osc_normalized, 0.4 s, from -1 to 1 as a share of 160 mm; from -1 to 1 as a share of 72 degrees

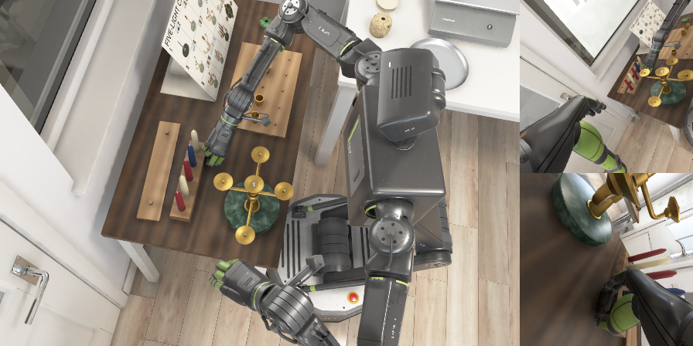R 466 -166 21, 37 -8 -92, 21 98 0, 33, tips 15 22 125, 24 71 125, 6 71 125, -10 40 66, -22 39 59. L 361 324 399, 0 0 -100, -76 64 0, 96, tips 15 12 123, 21 -106 124, 4 -106 125, -13 -107 122, -28 -104 102. Base. Camera 382 533 1448, -4 -41 -91, -100 -1 5

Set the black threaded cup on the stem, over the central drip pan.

[-0.040, -0.002, 0.056, 0.000, 0.000, 0.000, 0.72, 0.012, 0.114, -0.037, -0.006, -0.065, -0.018, -0.001, -0.079, -0.022, 0.001, 0.001, -0.029, 0.009, -0.002, -0.023, 0.000, 0.000, 0.000, 0.000, 0.000, 0.000, -1.00, 0.000, 0.000, 0.000, 0.000, 0.000, 0.000, 0.000, 0.000, 0.000, 0.000, 0.000, 0.000, 0.000, 0.000, 0.000, 0.000, 0.000, 0.000]
